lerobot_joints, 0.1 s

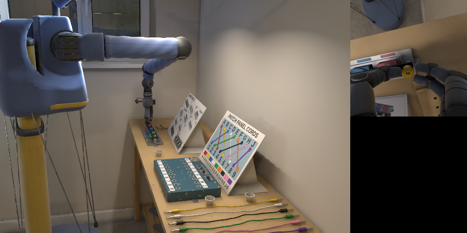R joints 91 13 -113 110 -69 -7 125, 607 62 922, 0 0 -100, 50 87 0, 27, tips 0 -27 159, 15 22 160, -15 23 159. Torso joints 839. Base. Camera -225 -1920 1566, 45 85 -27, 89 -46 2
{"j1.pos": 91.1, "j2.pos": 13.2, "j3.pos": -112.5, "j4.pos": 109.7, "j5.pos": -69.0, "j6.pos": -6.8, "j7.pos": 124.9, "grip.pos": 18, "thumb_x.pos": 0.0, "thumb_y.pos": -27.1, "thumb_z.pos": 158.9, "index_x.pos": 15.2, "index_y.pos": 22.3, "index_z.pos": 159.6, "middle_x.pos": -15.2, "middle_y.pos": 22.5, "middle_z.pos": 158.9, "t1.pos": 839.0, "forward.pos": 0.0, "left.pos": 0.0, "turn_left.pos": 0.0}

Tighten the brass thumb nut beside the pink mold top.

{"j1.pos": 92.8, "j2.pos": 12.3, "j3.pos": -115.1, "j4.pos": 109.7, "j5.pos": -66.5, "j6.pos": -5.9, "j7.pos": 100.9, "grip.pos": 18, "thumb_x.pos": 0.0, "thumb_y.pos": -26.5, "thumb_z.pos": 158.8, "index_x.pos": 15.2, "index_y.pos": 22.4, "index_z.pos": 159.5, "middle_x.pos": -15.2, "middle_y.pos": 22.8, "middle_z.pos": 158.8, "t1.pos": 841.8, "forward.pos": 0.0, "left.pos": -0.1, "turn_left.pos": 0.0}
